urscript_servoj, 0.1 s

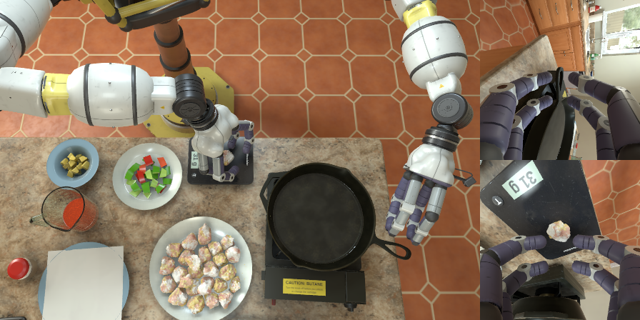R joints 115 18 -108 100 98 -59 -50, 721 37 54, 28 25 -93, -65 76 0, 49, tips 29 -38 212, 29 37 212, -29 37 212, -29 -37 212. L joints 99 41 -101 56 -34 36 -61, 1118 379 176, 68 -61 -41, 22 -36 91, 33, tips 29 29 234, 29 -29 234, -29 -29 234, -29 29 235. Torso joints 558. Camera 1072 -87 1166, -29 12 -95, 36 93 0
servoj([2.0081, 0.3208, -1.8924, 1.7431, 1.7095, -1.0333, -0.8791]) # right
rq_move(193) # right
set_thumb([0.029, -0.038, 0.212]) # right
set_index([0.029, 0.037, 0.212]) # right
set_middle([-0.029, 0.037, 0.212]) # right
set_ring([-0.029, -0.037, 0.212]) # right
servoj([1.7219, 0.7200, -1.7636, 0.9776, -0.5977, 0.6216, -1.0609]) # left
rq_move(213) # left
set_thumb([0.029, 0.029, 0.234]) # left
set_index([0.029, -0.029, 0.234]) # left
set_middle([-0.029, -0.029, 0.234]) # left
set_ring([-0.029, 0.029, 0.235]) # left
set_torso([0.558])

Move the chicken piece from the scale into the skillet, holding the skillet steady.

servoj([2.0029, 0.3210, -1.8950, 1.7463, 1.7012, -1.0290, -0.8745]) # right
rq_move(192) # right
set_index([0.029, 0.038, 0.212]) # right
set_middle([-0.029, 0.038, 0.212]) # right
set_ring([-0.029, -0.038, 0.212]) # right
set_thumb([0.029, 0.030, 0.235]) # left
set_index([0.029, -0.030, 0.235]) # left
set_middle([-0.029, -0.030, 0.235]) # left
set_ring([-0.029, 0.030, 0.235]) # left
